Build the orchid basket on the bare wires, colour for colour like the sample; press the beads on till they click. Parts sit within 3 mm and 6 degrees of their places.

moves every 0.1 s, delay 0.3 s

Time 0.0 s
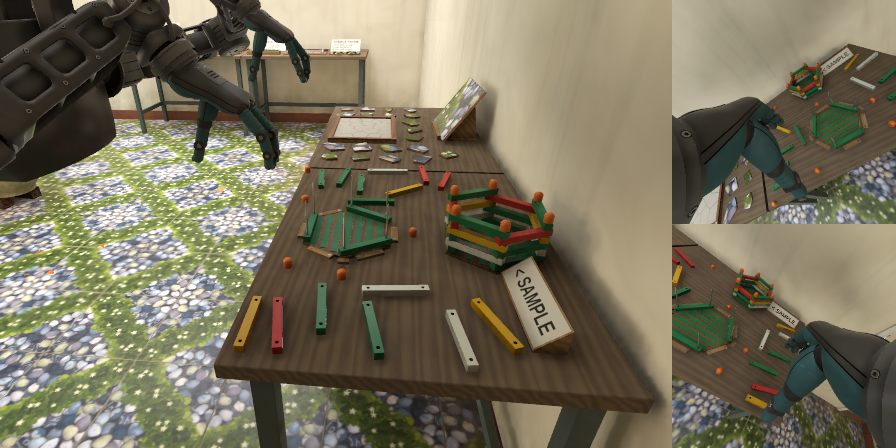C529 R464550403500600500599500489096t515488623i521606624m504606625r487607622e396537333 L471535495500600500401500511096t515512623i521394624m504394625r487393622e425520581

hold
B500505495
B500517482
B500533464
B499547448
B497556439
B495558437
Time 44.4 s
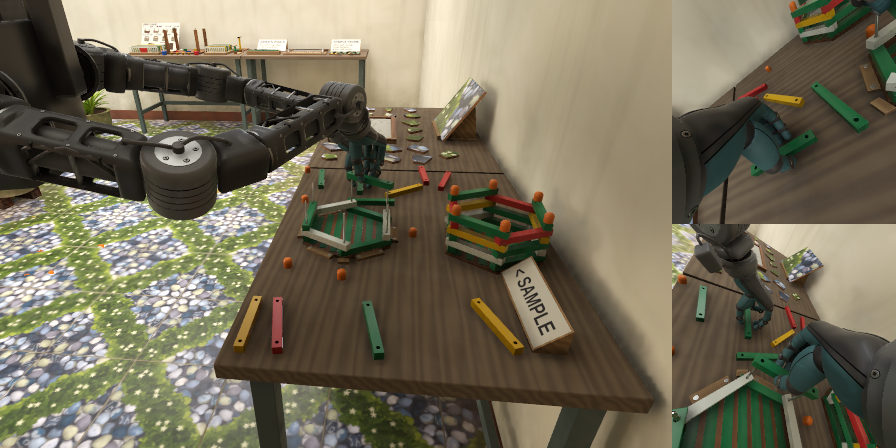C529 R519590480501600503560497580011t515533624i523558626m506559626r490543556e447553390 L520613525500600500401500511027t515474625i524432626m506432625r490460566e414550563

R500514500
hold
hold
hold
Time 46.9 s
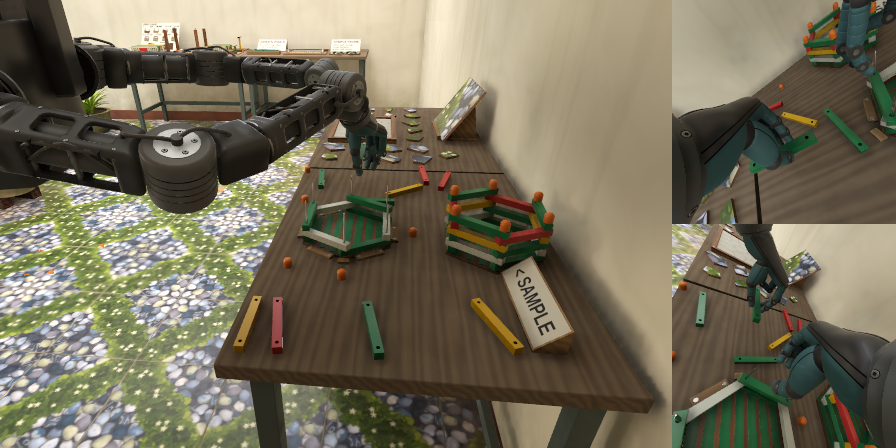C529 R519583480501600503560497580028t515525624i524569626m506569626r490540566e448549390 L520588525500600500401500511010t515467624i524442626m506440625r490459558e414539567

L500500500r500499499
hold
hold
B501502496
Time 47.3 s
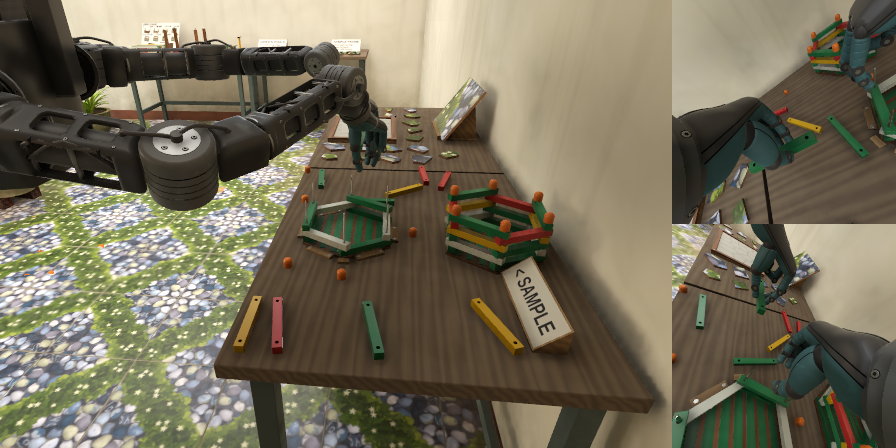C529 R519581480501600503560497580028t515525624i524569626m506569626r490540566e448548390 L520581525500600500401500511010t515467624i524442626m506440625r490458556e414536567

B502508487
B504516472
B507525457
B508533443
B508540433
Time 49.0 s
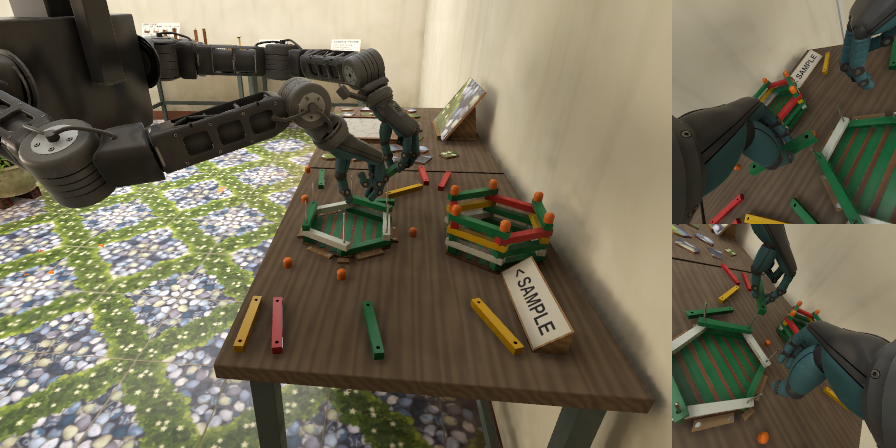C529 R513582436502600503592497538028t515525624i524569626m506569626r490540566e408548393 L537581474500600500420500559011t515467625i523441626m506441625r490457556e466536564

hold
hold
hold
hold
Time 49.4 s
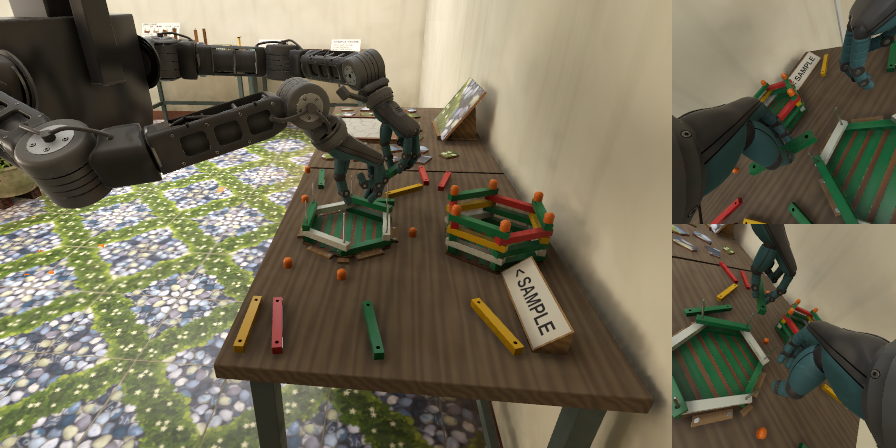C529 R513581435502600502592497538028t515525624i524569626m506569626r490540566e407548393 L537581473500600500420500559010t515467625i523441626m506441625r490457556e467536563

hold
R498501498i500499500m500499500 L499500498500501500500
R490504488500503500500 L493500488500505500500
R479509475500507500500 L485501476500510500500
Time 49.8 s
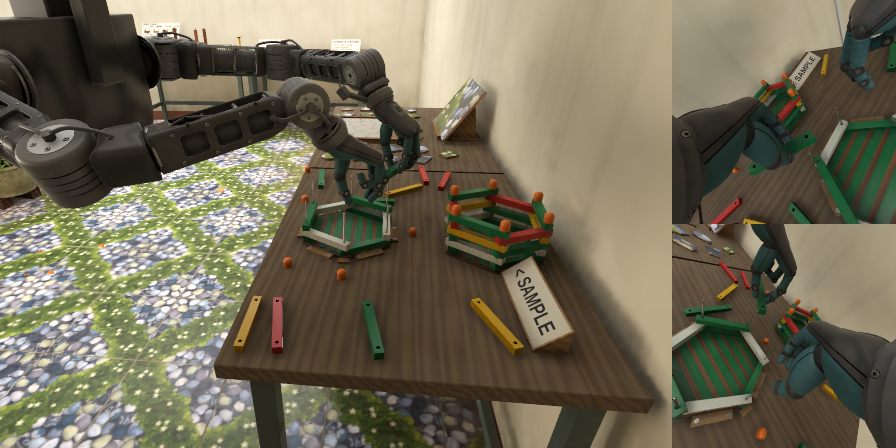C529 R513581435502600502592497538028t515525624i524569626m506569626r490540566e407548393 L537581473500600500420500559010t515467625i523441626m506441625r490457556e467536563

R469513463500509501500 L477501464500515500500
R465515457499510501500 L473502458500517500500
R464515456500511501500 L473501456500518500500
R464516457500511501500e459505468 L474501457500518500500e500501472
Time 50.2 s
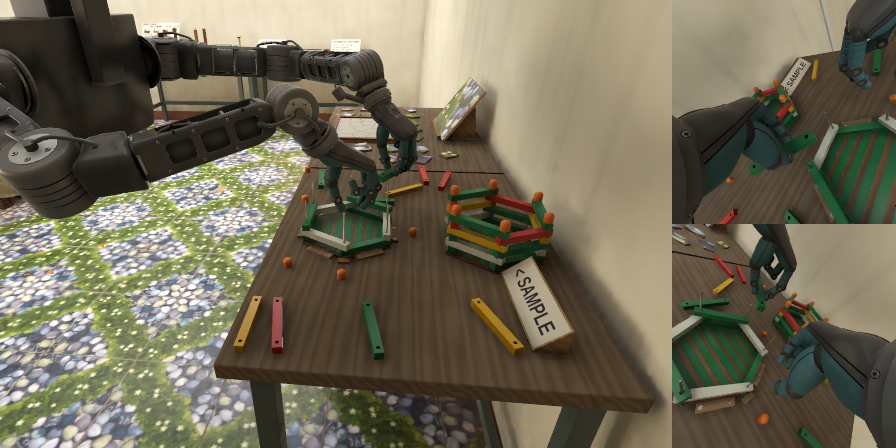C529 R508584429503600502595497533028t515525624i523568626m506568626r490540566e403550388 L534581467500600500425500567010t515467625i523441626m506441625r490457556e467537561

R463516457500511501500 L474501459500518500500e499501472
R463516456499511501500 L476503462500517500500e498501473
R463516456500511501500 L482506470500513500500
R464516457500511501500 L488506480500508500500t502482494i499512496m500507497
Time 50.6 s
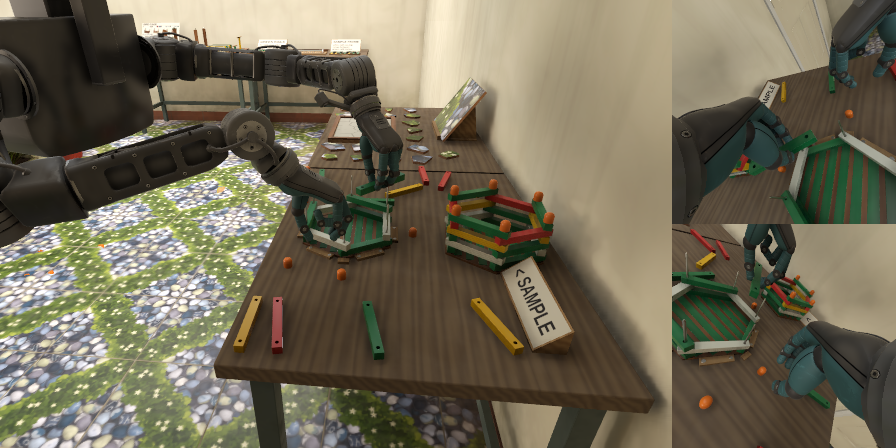C529 R494590411502600501598498518028t515525624i523568626m506568625r490540566e387554374 L523581449500600500444500583010t515467625i523441626m506441625r490457556e467538551

R465515458500511501500 L494504491500504500500
R467514461499510501500 L498502497
R473511468500508501500
R481508478500505501500
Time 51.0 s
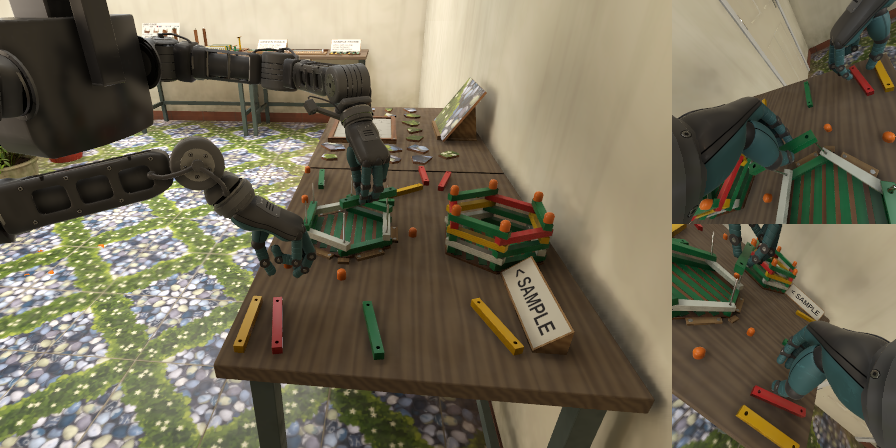C529 R479596393501600501600499502028t515525624i523568626m506568625r490540566e370555365 L516583438500600500459500591010t515467625i524442626m506441625r490457556e466539541

R491504488500503501500
hold
R500500500
hold
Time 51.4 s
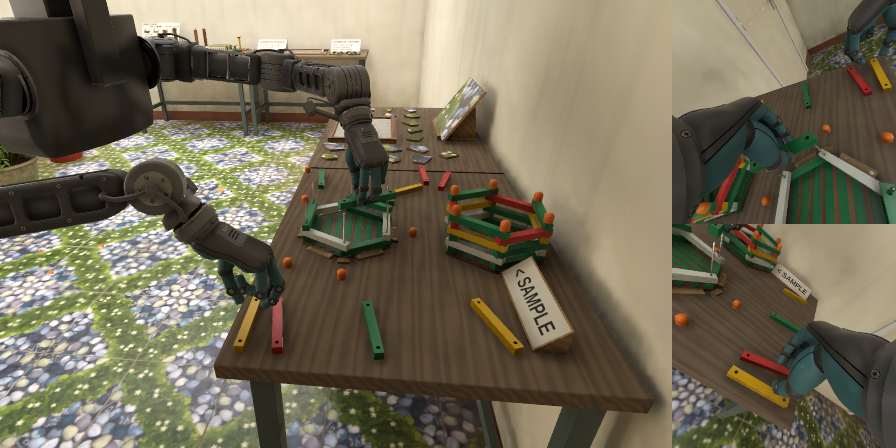C529 R469600381500600500600500492028t515525624i523568626m506568625r490540566e357554360 L516584438500600500459500591010t515467625i525442626m507440625r490457556e466540541

hold
R495512501 L500503501498497502500
R491523502 L499506502497494503500
R490528503 L499508502498495503500
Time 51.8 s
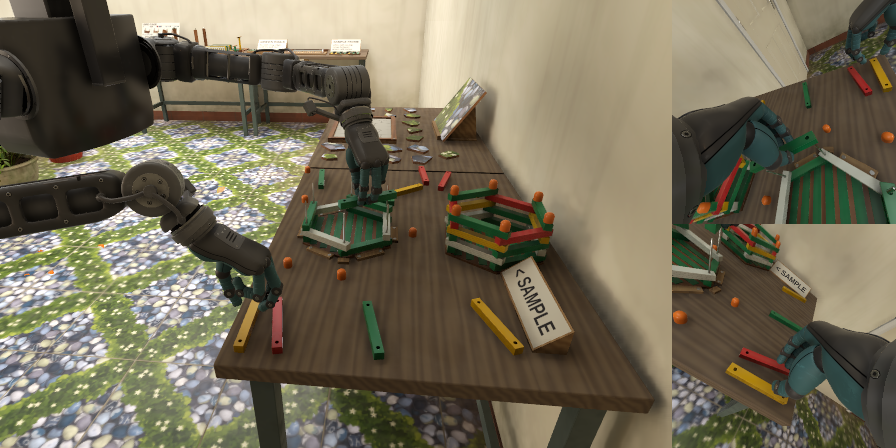C529 R468600381500600500600500492028t515525624i523568626m506568625r490540566e356554360 L516584438500600500459500591010t515467625i525442626m507440625r490457556e466540541

R493524502e495502500 L499507501499498501500
R498517500 L501506499
R500510499 L501509499
R500506500 L500519500
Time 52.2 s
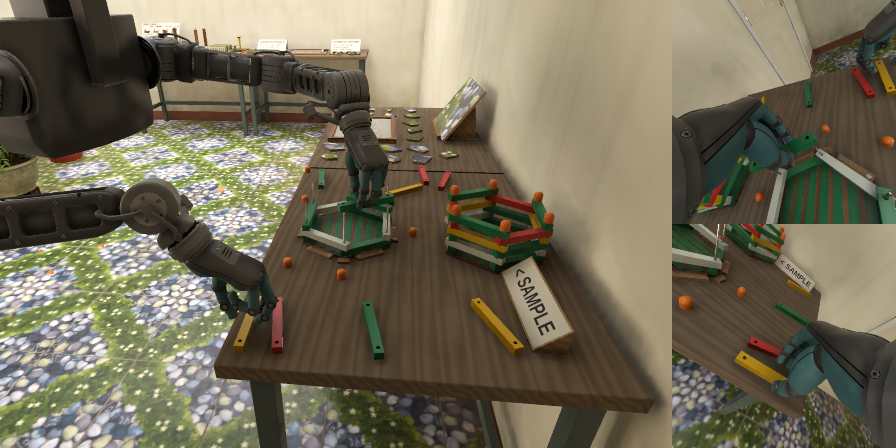C529 R465609382500600500600500492028t515525624i523568626m506568625r490540566e354555360 L515586439497600497454501589010t515467625i525442626m507440625r490457556e466541542

L499529500t504482494
R500500500 L500534500
L500532500
L501523500
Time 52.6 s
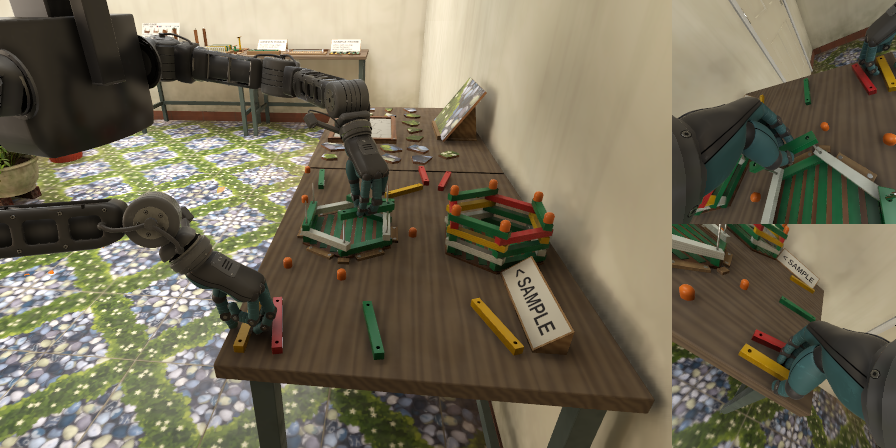C529 R465613382500600500600500492028t515525624i523568626m506568625r490540566e353556360 L515592438497600497454501589010t515467625i525442626m507440625r490457556e466543542

L500513500
L500504500
L500502500
hold
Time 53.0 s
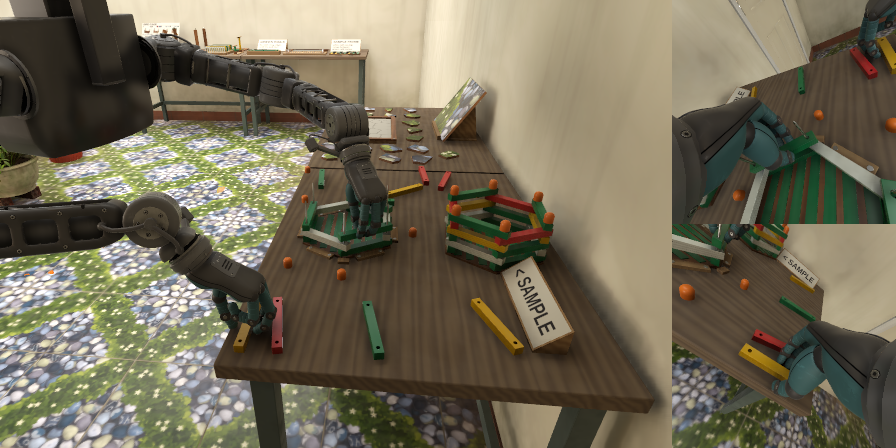C529 R465613382500600500600500492028t515525624i523568626m506568625r490540566e353556360 L515603438497600497454501589010t515467625i525442626m507440625r490457556e465549541

hold
hold
Rt500504500i500494500m500495500 Lt502491497i498506498m500504498
Lt499500500i500501500m500501500
